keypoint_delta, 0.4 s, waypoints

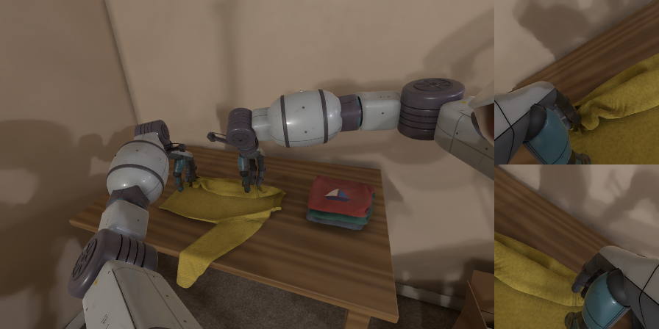R -13 479 744, -6 99 -13, 42 14 90, 36, tips 21 30 153, 30 87 155, 6 86 154. L -265 515 833, -2 99 -10, -27 -10 -96, 56, tips 22 -20 153, 30 -96 155, 6 -97 155. Base. Camera 551, -3 48 88, 100 5 0

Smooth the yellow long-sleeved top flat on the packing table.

R500500500498499496502501504t500499500i500501500m500501500 L500505500501500504499500496t500500500i499499500m500500500 B500500500
